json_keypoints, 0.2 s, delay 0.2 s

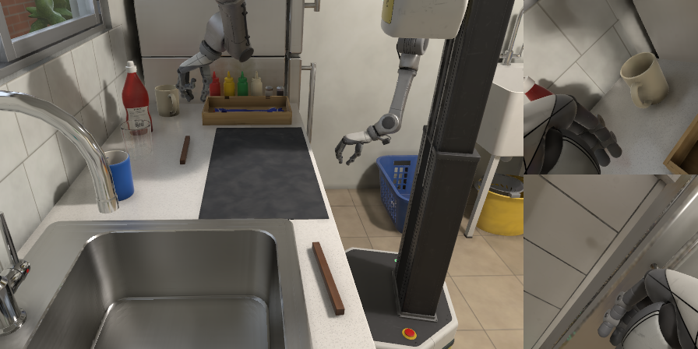R 179 -301 662, 26 0 -97, 97 1 26, 15, tips 16 35 135, 25 66 135, 7 66 135, -11 66 131. L 666 81 1025, -1 0 -100, -99 13 1, 27, tips 15 -30 134, 25 -73 135, 7 -73 135, -11 -43 71. Base. Camera 252 1232 1400, 16 -87 -47, -98 -18 0
{"right": {"points": [147.4, -300.4, 778.1, 162.1, -300.7, 657.8, 195.6, -300.5, 666.8], "thumb": [16.0, 35.2, 134.6], "index": [25.0, 66.0, 134.9], "middle": [6.6, 66.3, 135.0], "ring": [-11.2, 66.3, 131.4]}, "left": {"points": [666.7, 80.9, 1144.9, 643.0, 83.8, 1025.1, 689.2, 77.7, 1024.8], "thumb": [15.2, -29.9, 133.7], "index": [25.2, -72.9, 135.4], "middle": [6.7, -72.7, 135.1], "ring": [-10.7, -43.5, 70.7]}, "base": [0.0, 0.0, 0.000]}

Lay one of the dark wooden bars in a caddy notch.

{"right": {"points": [147.3, -300.1, 778.2, 161.8, -300.5, 657.9, 195.6, -300.3, 667.0], "thumb": [16.2, 35.3, 134.4], "middle": [6.3, 65.9, 135.4], "ring": [-11.2, 65.5, 131.5]}, "left": {"points": [659.4, 176.6, 1125.2, 633.9, 174.4, 1005.4, 683.4, 179.3, 1005.1], "thumb": [14.4, -27.7, 134.2], "index": [25.5, -73.3, 135.6], "middle": [6.7, -74.0, 135.6], "ring": [-10.7, -43.5, 71.2]}, "base": [-0.1, 0.0, 0.000]}
